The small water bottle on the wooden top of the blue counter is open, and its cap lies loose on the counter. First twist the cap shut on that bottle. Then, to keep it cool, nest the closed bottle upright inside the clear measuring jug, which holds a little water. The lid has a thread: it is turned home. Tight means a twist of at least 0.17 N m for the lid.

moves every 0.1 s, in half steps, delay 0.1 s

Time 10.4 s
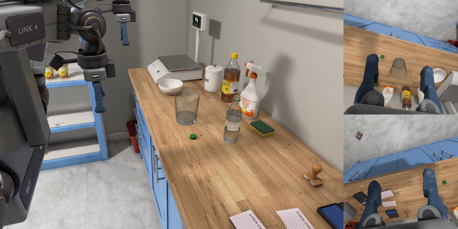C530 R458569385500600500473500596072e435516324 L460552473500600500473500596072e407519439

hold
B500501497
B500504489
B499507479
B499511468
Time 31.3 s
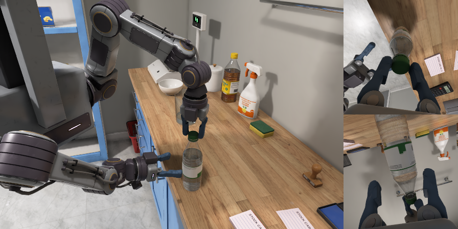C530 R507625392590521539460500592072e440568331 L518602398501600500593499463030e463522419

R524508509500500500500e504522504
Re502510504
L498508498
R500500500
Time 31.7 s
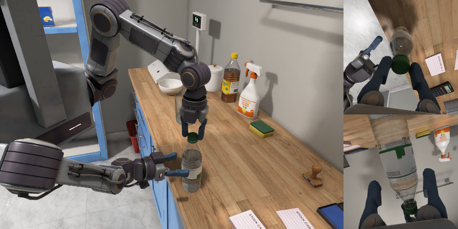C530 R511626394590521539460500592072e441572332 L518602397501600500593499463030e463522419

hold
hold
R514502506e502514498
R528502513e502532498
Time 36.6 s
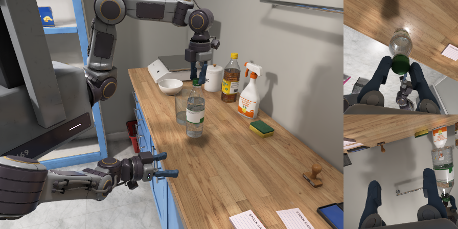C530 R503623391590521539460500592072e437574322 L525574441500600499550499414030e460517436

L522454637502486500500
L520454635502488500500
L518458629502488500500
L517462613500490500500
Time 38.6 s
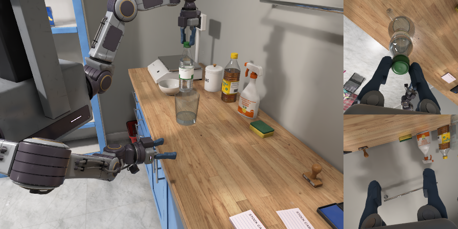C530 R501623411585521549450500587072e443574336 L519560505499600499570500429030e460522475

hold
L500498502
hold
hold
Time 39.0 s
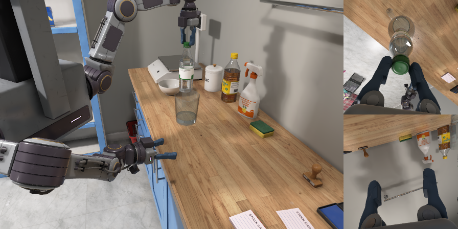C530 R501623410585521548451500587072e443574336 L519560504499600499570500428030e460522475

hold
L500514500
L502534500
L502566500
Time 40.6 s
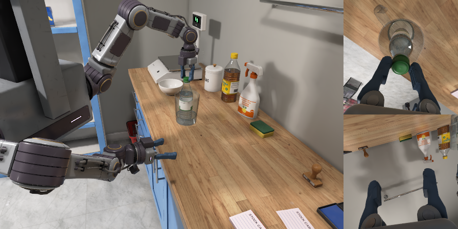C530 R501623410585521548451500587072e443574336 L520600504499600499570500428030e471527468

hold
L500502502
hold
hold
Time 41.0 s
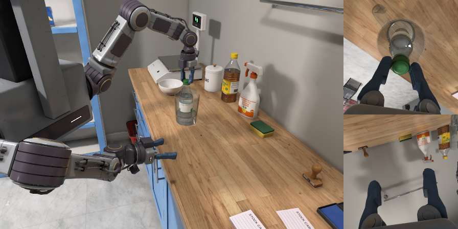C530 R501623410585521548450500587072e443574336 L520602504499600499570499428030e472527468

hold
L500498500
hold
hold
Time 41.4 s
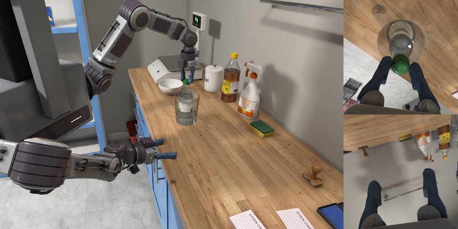C530 R501623410585521548450500587072e443574336 L520602505499600499570499428030e472527468

hold
L500500500500500500519
hold
hold
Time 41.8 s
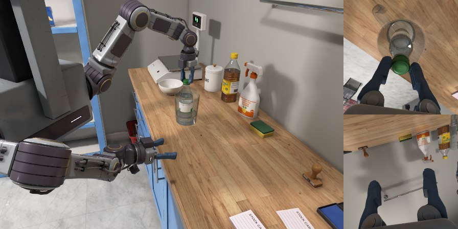C530 R501623410585521548450500587072e443574336 L520602505499600499570499428030e472527468

hold
hold
hold
L500500500
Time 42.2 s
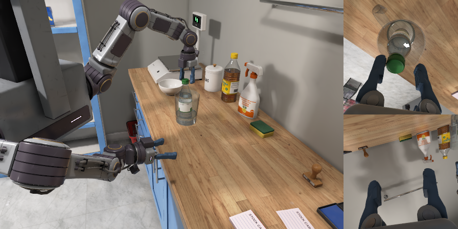C530 R501623410585521548450500587072e443574336 L520601505499600499570499428049e472527468

L500486500
L498466498e492494496
L488436494
L474412485
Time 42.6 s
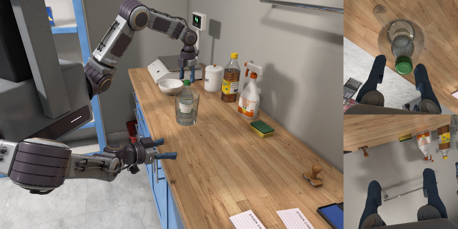C530 R501623410585521548450500587072e443574336 L520600504499600499570499428049e471527468

L457412475
L443426466e449464455
L443448466
L453466473
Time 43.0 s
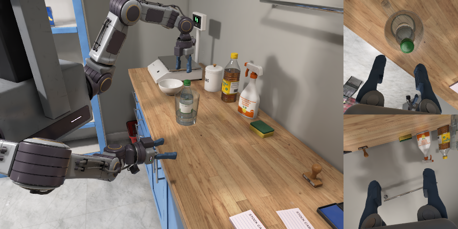C530 R501623410585521548450500587072e443574336 L515587501500600499570499428049e464522464

L469480481
hold
hold
hold
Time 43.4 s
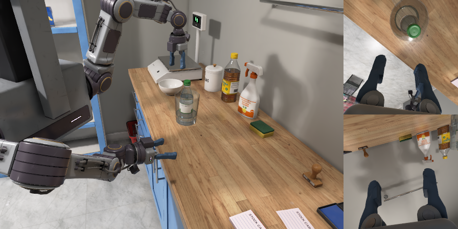C530 R501623410585521548450500587072e443574336 L509582498500600499570499428049e460519458

hold
hold
hold
hold
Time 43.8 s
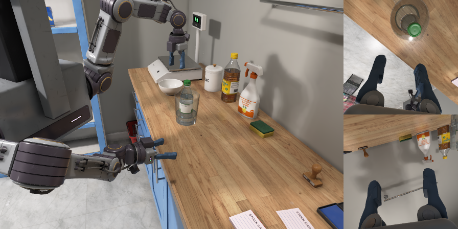C530 R501623410585521548450500587072e443574336 L508582497500600499570499428049e459519458

hold
hold
hold
hold
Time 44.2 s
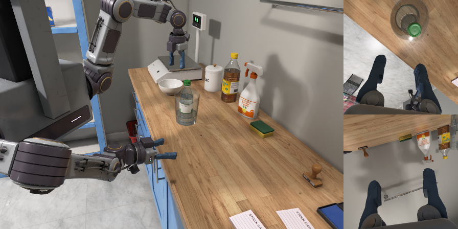C530 R501623410585521548450500587072e443574336 L508582497499600499570499428049e459519458

hold
hold
hold
hold
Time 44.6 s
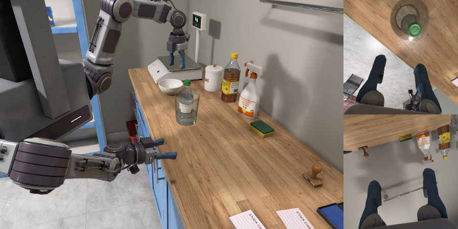C530 R501623410585521548450500587072e443574336 L508582497499600499570499428049e459519458

hold
hold
hold
hold
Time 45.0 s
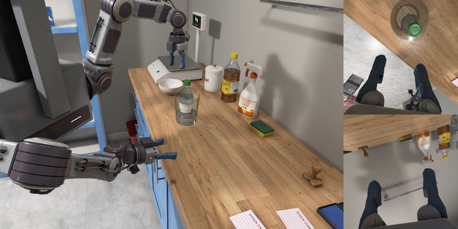C530 R501623410585521548450500587072e443574336 L508582497499600499570499428049e459519458

done
